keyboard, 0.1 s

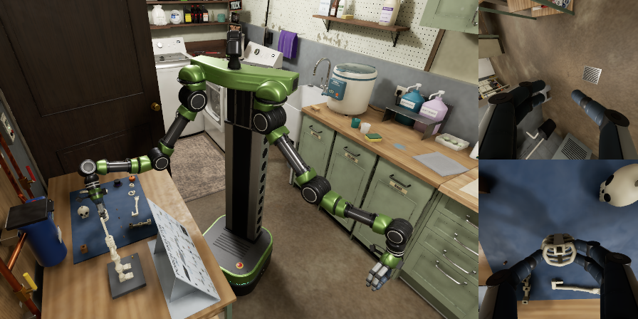R -658 984 986, 1 100 1, -53 0 85, 41, tips 0 -28 144, 12 31 147, -12 28 146. L 538 966 603, -46 78 -43, 73 60 32, 40, tips 0 29 146, 12 -28 147, -12 -28 147. Base. Camera 1069, 1 55 83, 100 -2 0

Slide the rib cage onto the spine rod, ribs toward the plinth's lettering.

R> d1 r4 s1 x14
